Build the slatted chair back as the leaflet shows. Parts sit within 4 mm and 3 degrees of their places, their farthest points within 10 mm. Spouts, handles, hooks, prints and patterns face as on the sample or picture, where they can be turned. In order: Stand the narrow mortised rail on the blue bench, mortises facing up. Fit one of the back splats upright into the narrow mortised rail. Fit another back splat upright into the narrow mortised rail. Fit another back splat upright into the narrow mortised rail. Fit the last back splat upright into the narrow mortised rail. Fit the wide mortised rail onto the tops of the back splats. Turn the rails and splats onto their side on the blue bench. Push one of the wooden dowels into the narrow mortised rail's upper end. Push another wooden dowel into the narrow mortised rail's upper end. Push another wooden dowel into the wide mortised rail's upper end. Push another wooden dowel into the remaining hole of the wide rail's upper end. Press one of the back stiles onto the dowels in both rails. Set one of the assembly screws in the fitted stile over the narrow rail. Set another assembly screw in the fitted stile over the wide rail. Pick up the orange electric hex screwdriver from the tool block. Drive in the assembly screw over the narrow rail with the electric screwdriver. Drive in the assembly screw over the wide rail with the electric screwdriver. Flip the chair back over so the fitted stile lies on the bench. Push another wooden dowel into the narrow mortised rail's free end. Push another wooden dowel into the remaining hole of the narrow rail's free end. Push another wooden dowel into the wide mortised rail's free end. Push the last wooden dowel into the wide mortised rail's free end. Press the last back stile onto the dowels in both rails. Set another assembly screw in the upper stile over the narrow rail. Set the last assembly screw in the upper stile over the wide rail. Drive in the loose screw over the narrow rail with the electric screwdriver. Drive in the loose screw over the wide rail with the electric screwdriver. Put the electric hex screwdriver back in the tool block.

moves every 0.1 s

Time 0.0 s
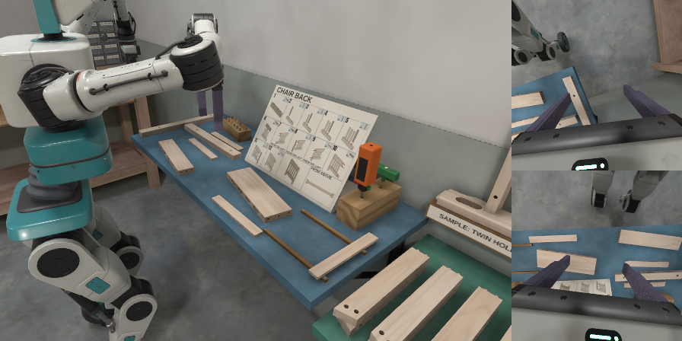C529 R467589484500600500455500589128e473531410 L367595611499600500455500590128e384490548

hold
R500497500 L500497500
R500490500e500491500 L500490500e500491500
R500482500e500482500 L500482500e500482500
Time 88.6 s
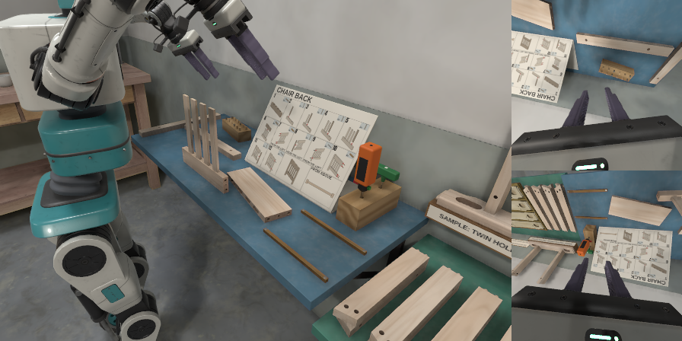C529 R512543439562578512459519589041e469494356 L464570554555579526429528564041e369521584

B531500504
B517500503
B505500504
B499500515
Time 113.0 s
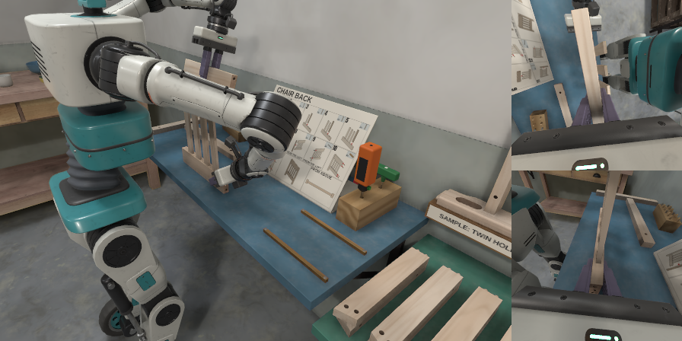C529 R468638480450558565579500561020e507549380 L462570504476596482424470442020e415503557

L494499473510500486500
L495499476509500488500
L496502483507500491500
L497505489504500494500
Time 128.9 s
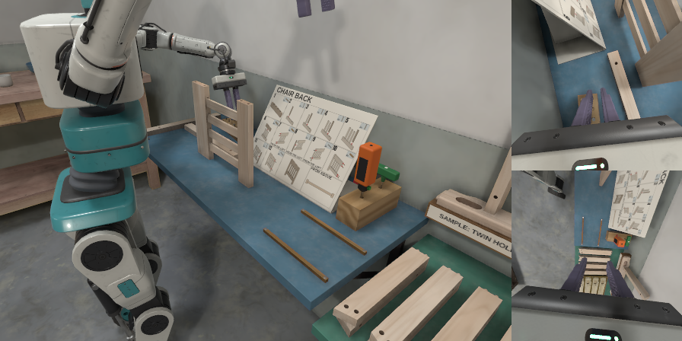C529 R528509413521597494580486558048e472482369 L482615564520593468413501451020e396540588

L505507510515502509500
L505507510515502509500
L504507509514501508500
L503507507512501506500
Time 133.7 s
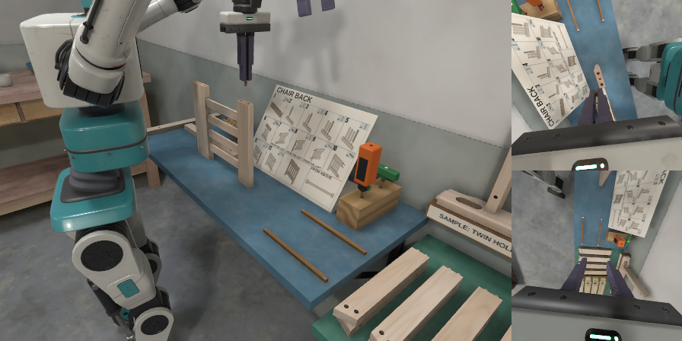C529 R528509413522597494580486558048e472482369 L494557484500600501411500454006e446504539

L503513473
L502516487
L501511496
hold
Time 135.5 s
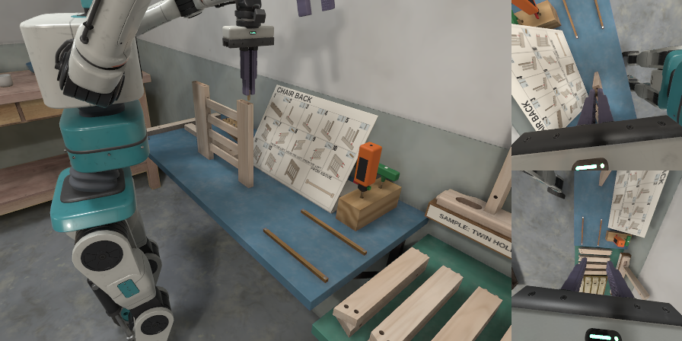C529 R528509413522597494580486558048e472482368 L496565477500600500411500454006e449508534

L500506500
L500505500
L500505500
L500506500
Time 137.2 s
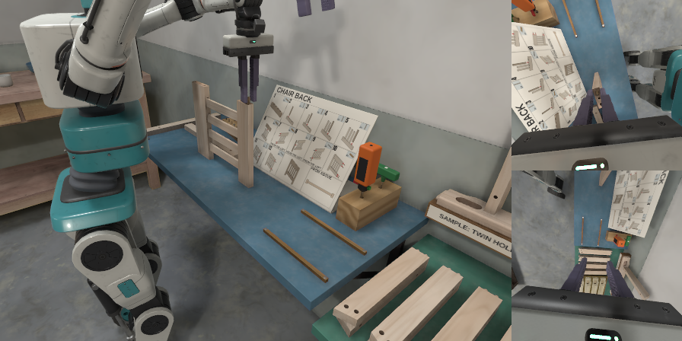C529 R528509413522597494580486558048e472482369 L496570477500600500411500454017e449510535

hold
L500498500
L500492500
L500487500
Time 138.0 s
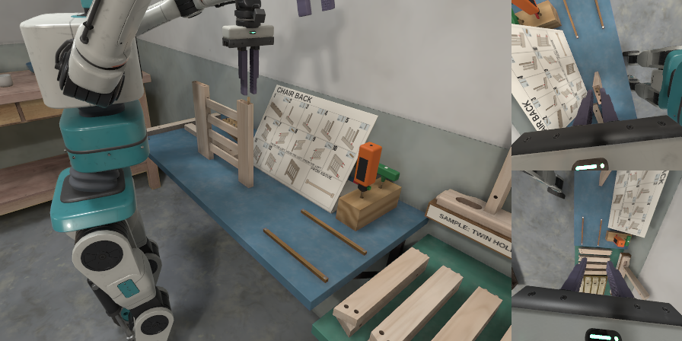C529 R528509413522597494580486558048e472482369 L496564477500600500411500454017e449507534

hold
L500500500500500500483
hold
hold
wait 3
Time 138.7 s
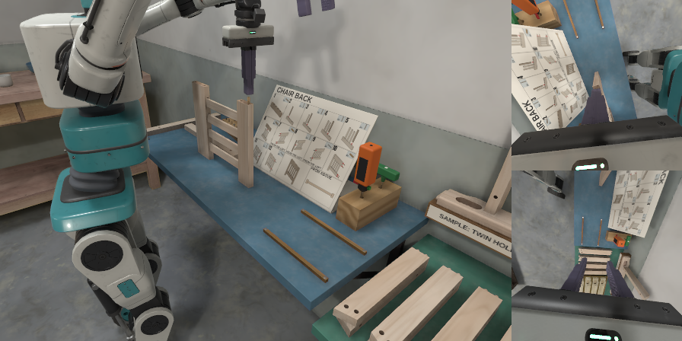C529 R528509413522597494580486558048e472482369 L496564477500600500411500454000e449507534

L500503500
L500507500
L500509500
L500509500
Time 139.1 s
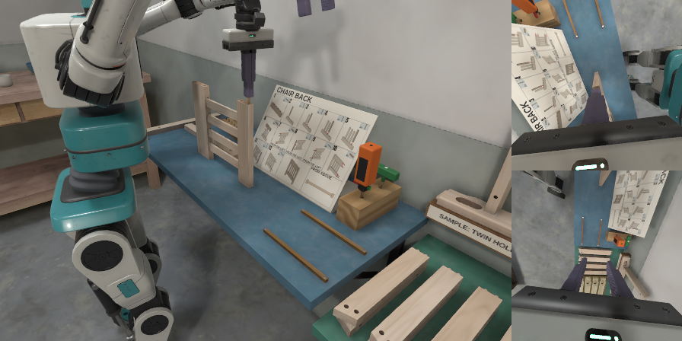C529 R528509413522597494580486558048e472482369 L496566477500600500411500454000e449508535

L500510500
L500514500
L500515500500500501500
L500516500
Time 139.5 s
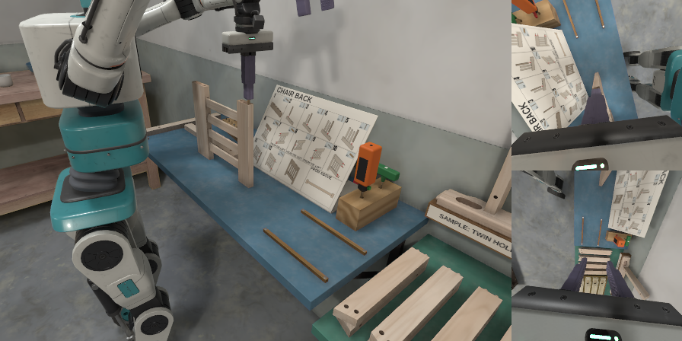C529 R528509413522597494580486558048e472482368 L496568477501600500411501454000e449509535

L500517500
hold
R503501500500500501500
hold
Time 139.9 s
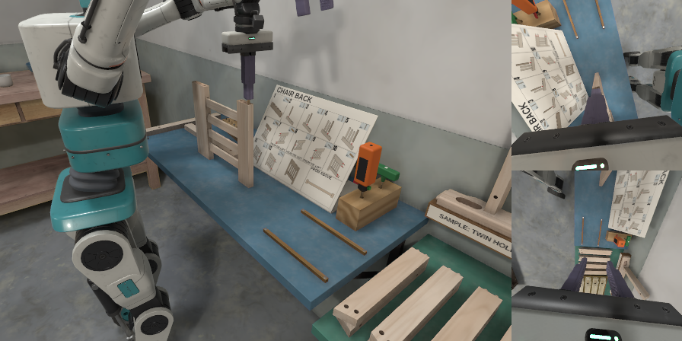C529 R528509413521597494580486558048e472482368 L496568477501600500411501454000e449509536

hold
L500519500
L500521500
L500523501
L500525501
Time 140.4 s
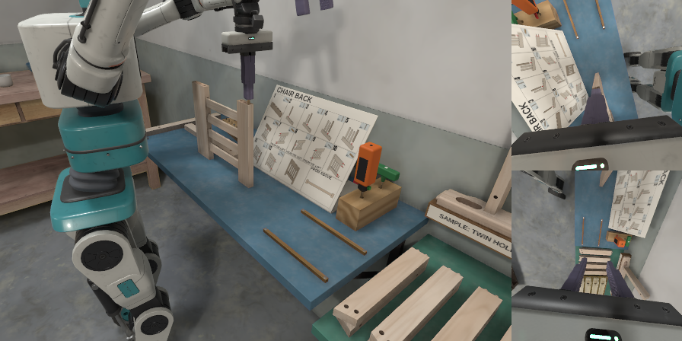C529 R528509413521598494580486558048e472482369 L496568477502600499411501454000e449509536

hold
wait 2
L500510501
L500495504501500502520
L500484519
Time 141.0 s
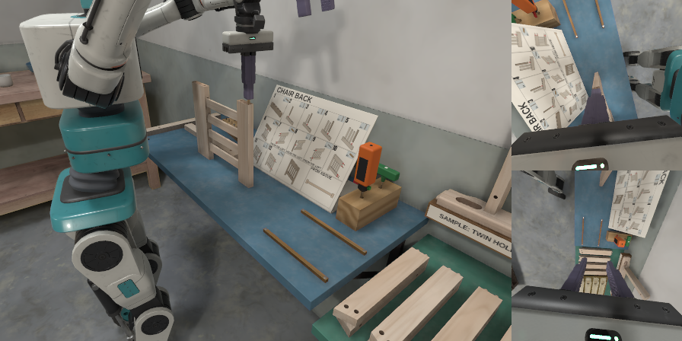C529 R529509413521598494580487558048e472482369 L496567478500600500411500454000e449509535

L498479535
L497491546
L498505550e483503536
L498516551500501501500e483508536
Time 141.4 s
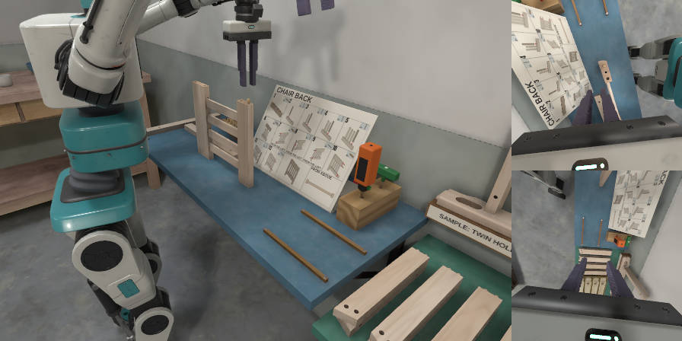C529 R528509413521598494580486558048e472482369 L495563496501600500411500454020e443508549

L498521549e483512534
L498525548
L498527547
L498528546
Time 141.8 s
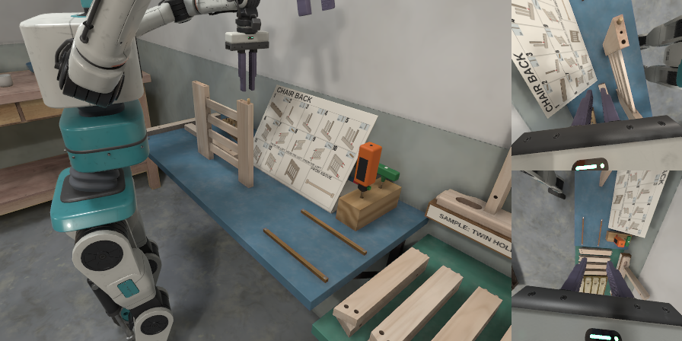C529 R528509413521598494580486558048e472482369 L495572515500600500411500455020e435514563

L498527546
L498527546
L498528546
L498529545
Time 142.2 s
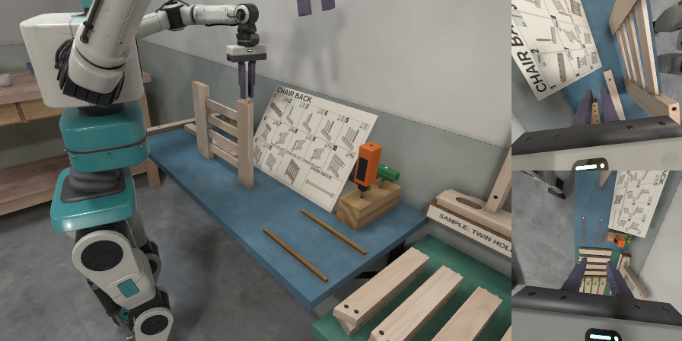C529 R528509413521598494580486558048e472482369 L493586538500600500411500455020e427522573

L499530544
L499533542
L499535540
L499538538
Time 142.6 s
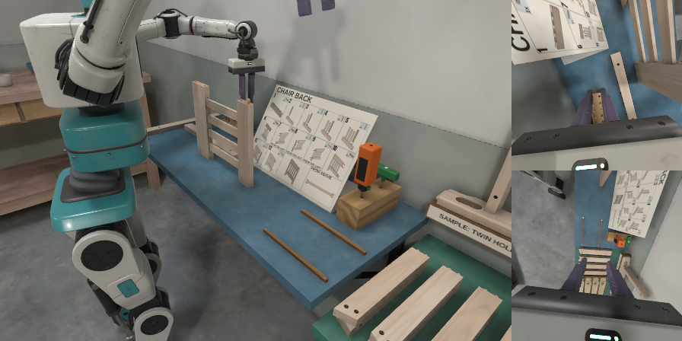C529 R528509413521598494580486558048e472482369 L493600557500600500411500455020e421529578

L498540535
L499538530e494514503
L500535524e498512501
L500529515
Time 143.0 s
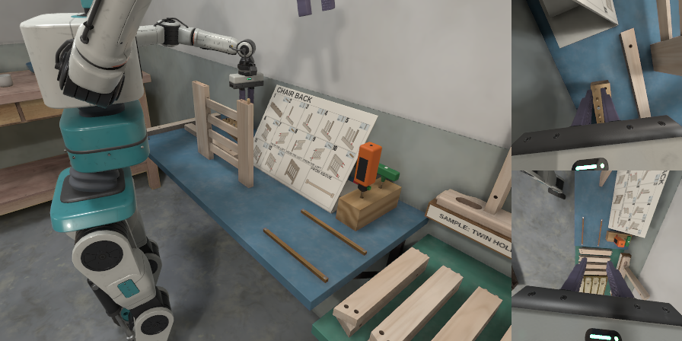C529 R528509413521598494580486558048e472482369 L492617571500600500411500455020e419536579

L500521507
L500510502
L500503500
L500500500
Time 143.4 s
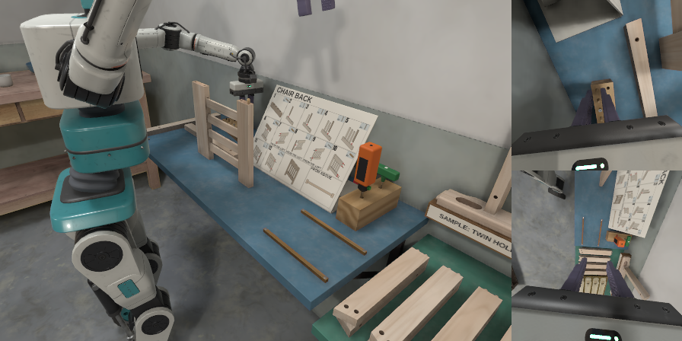C529 R528509413521598494580486558048e472482369 L492623572500600500411500455020e419539579

hold
hold
L500507500
L500514500
L500515500
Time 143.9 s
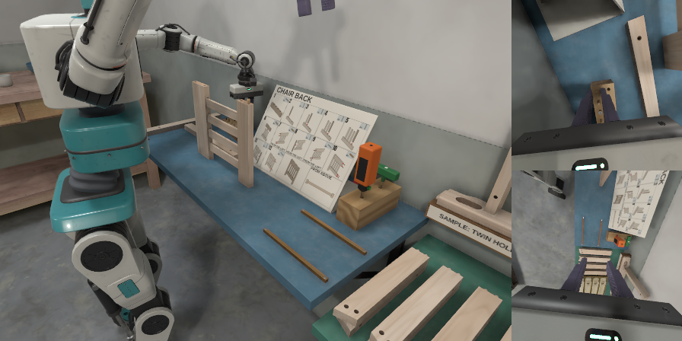C529 R528509413521598494580486558048e472482369 L492627573500600500411500455020e420540579

L500512500
L500507500
hold
hold
L500500499499500500480
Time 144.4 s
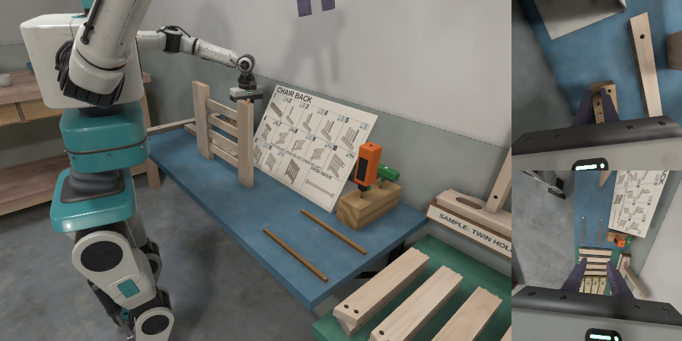C529 R528509413521598494580486558048e472482369 L492629573500600500411500455020e420542578

hold
hold
hold
hold
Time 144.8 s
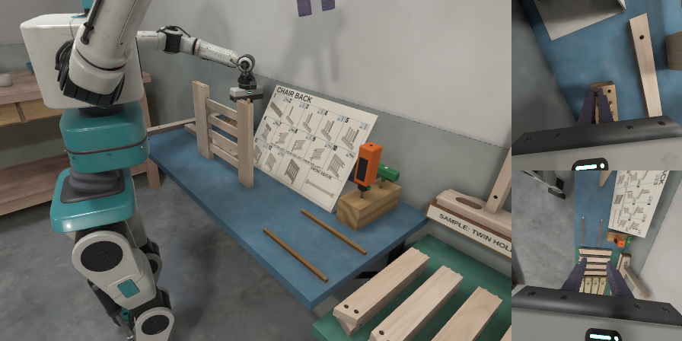C529 R528509413521598494580486558048e472482369 L492629572500600500411500455007e420542578

hold
hold
hold
L500486500
L500472499
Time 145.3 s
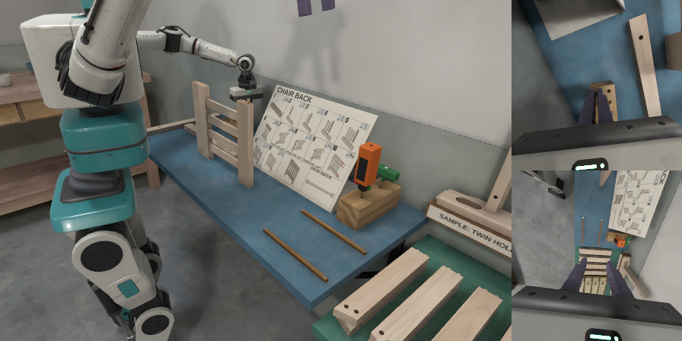C529 R529509413521598494580487558048e472482369 L492627572500600500411500455006e419541579

L499467492
L498469483500499501500
L499469473500498501500
L499468464499498502500
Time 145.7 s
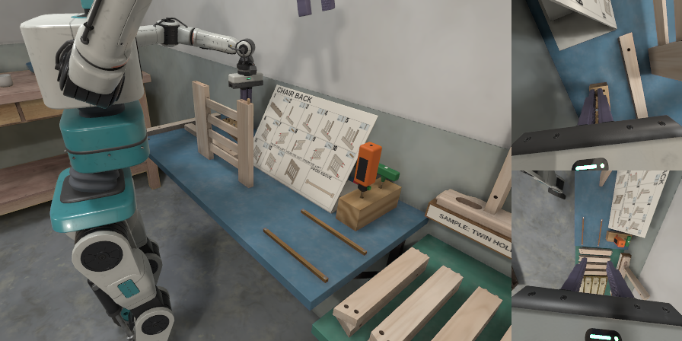C529 R528509413521598494580487558048e472482369 L492613565500600500412500453006e419535579

R500500500 L498468460
L498469459
L499469459e509481492
L499469459499501500500e510482491
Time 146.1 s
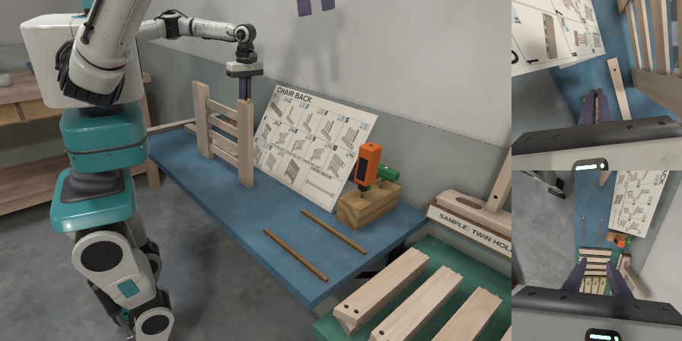C529 R528509413521598494580487558048e472482369 L491599547499600499412498452006e423528577

L500469459
L500468460500501499500
L501468460501502499500
L501468460501502499500
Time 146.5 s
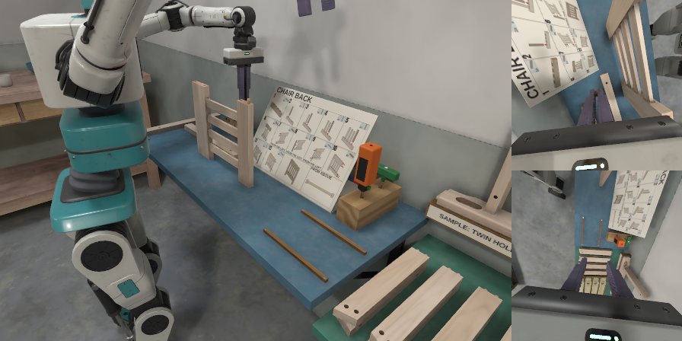C529 R528509413521598494580487558048e472482369 L491584529500600499411500454006e428521571

L501469460500502499500
L502469460500502499500
L502470459
L501472457
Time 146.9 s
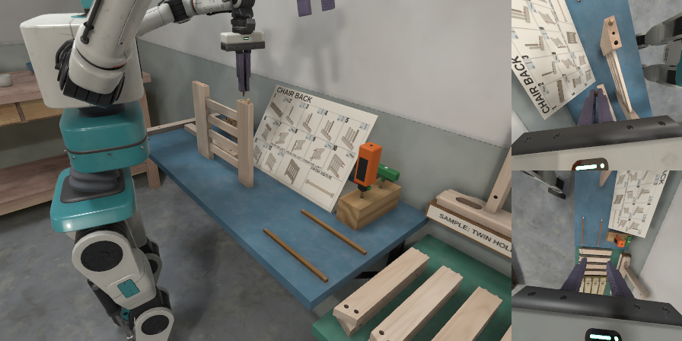C529 R528509413521598494580487558048e472482369 L492571511501600500410501456006e436513561

L500474456
L499477456e513482470
L498483457500499500500
L497490462500498501500
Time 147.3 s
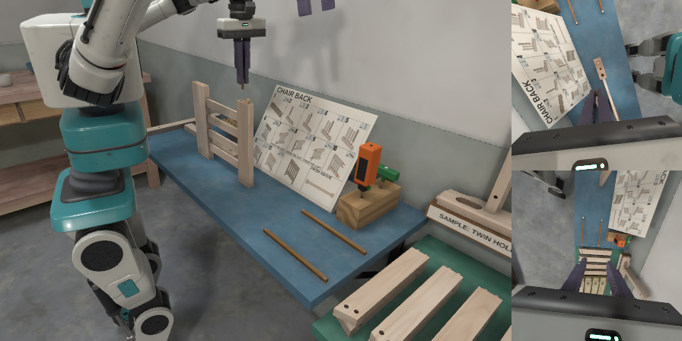C529 R528509413521598494580487558048e472482369 L491561492501600500410501456006e442506547

L498501475
L499508487
L499508496499500500500
hold
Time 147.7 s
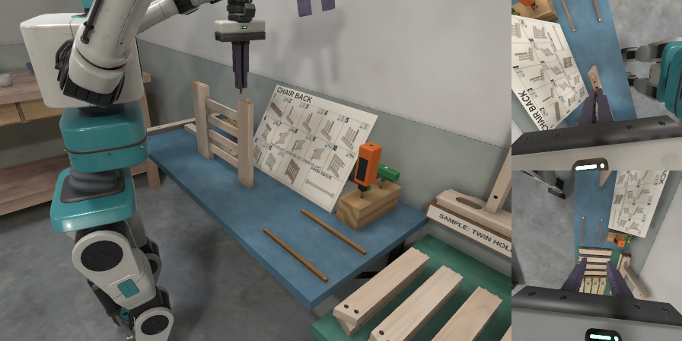C529 R528509413521598494580487558048e472482369 L491562484500600500411500455006e445506543

hold
L500500500
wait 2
L500504499
L501508499
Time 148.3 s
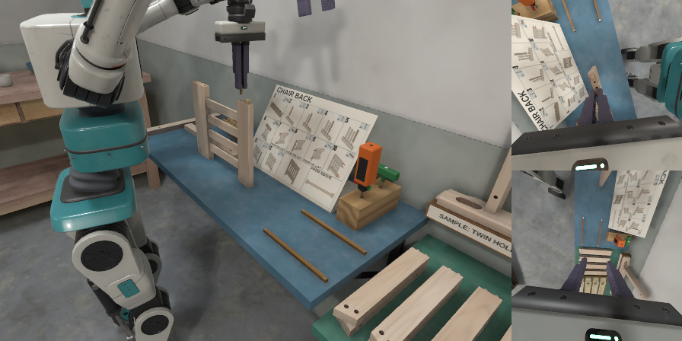C529 R528509413521598494580486558048e472482369 L491563484500600500411500455006e445506543

L501509499
L500508500
L500506500
L500504500
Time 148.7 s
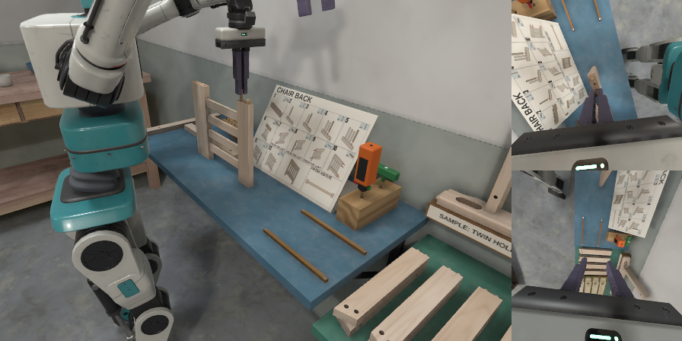C529 R528509413521598494580486558048e472482369 L491566484500600500411500455006e445508543

L500505500
L500506500
L500504500
hold
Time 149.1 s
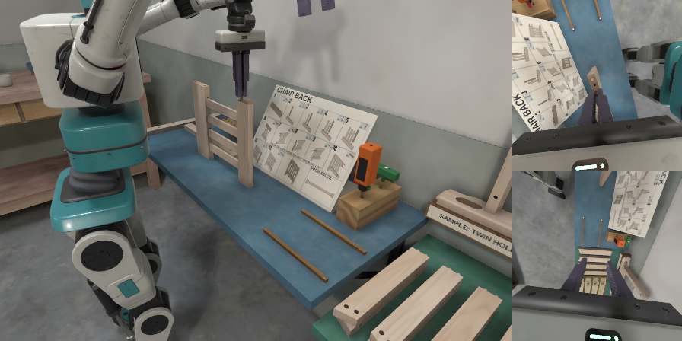C529 R528509413521598494580486558048e472482369 L491568484500600500411500455006e445508544

hold
L500505500
L500508500
L500508500
L500507500
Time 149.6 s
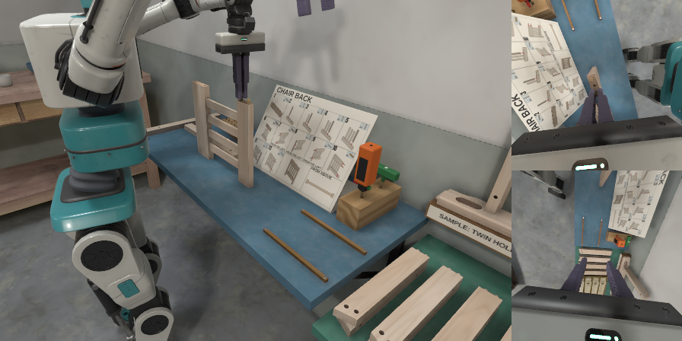C529 R528509413521598494580486558048e472482369 L491569484501600500411500455006e446509544

L500504500
L500501500500500501511
hold
hold
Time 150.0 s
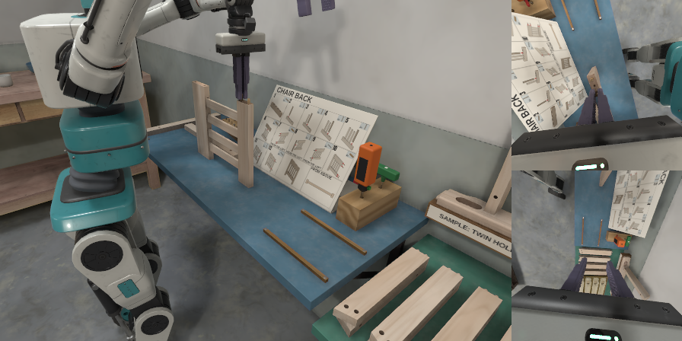C529 R528509413521598494580486558048e472482369 L491570484500600500411500455006e446509544

hold
L500499500
L500493500
L500487500
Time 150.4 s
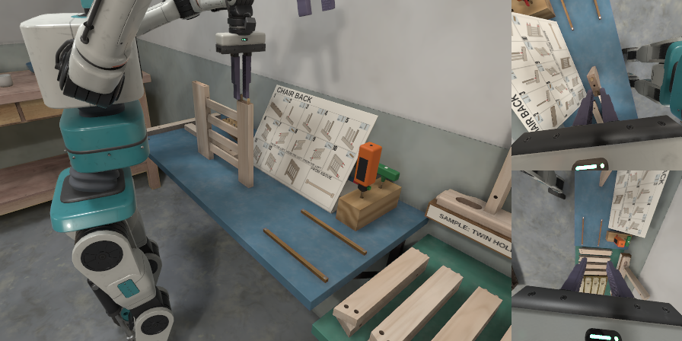C529 R528509413521598494580487558048e472482369 L491569484500600500411500455017e446509544

L500487500
L500490500
hold
hold
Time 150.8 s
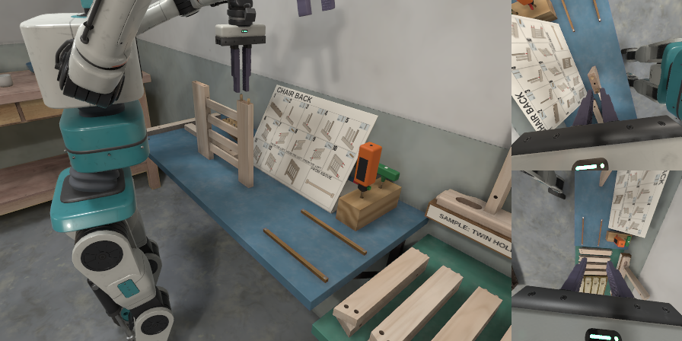C529 R528509413521598494580486558048e472482369 L491564484500600500411500455017e445507543

L500500500500500500483
hold
hold
hold
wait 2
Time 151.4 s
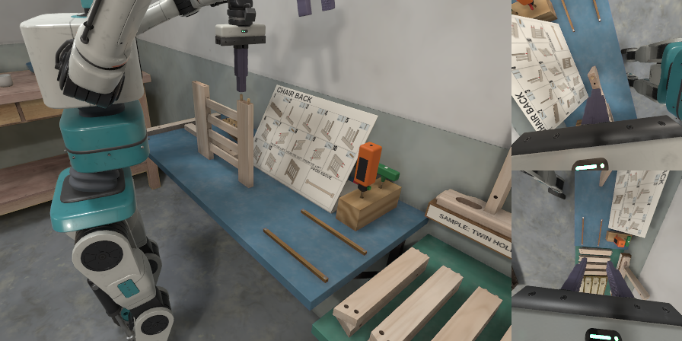C529 R528509413521598494580486558048e472482369 L491564484500600500411500455000e445507543

L500501500
L500505500
L500508500
L500509500
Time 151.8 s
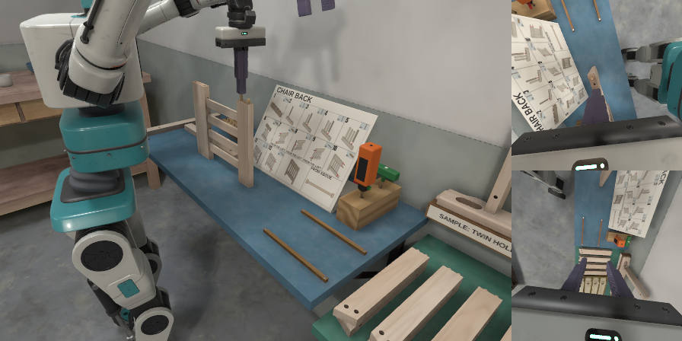C529 R528509413521598494580486558048e472482369 L491566484500600500411500455000e445508543

L500510500
L500512500
L500514501
L500515501
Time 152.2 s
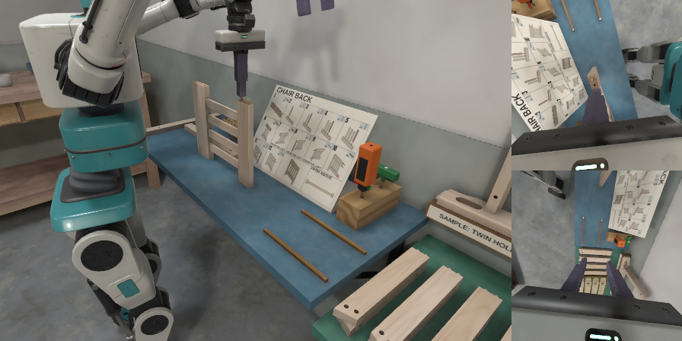C529 R528509413521598494580486558048e472482369 L491568484501600499411500455000e446509544

L500517500
hold
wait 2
L500519501
L500521501
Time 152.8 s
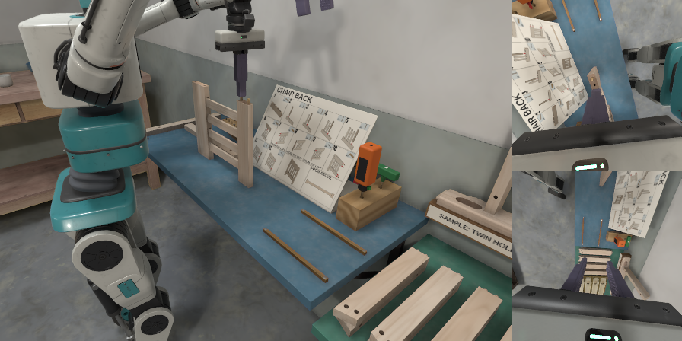C529 R528509413521598494580486558048e472482369 L491568484501600499411501455000e445509544

L500523501
L500525500
hold
hold
hold
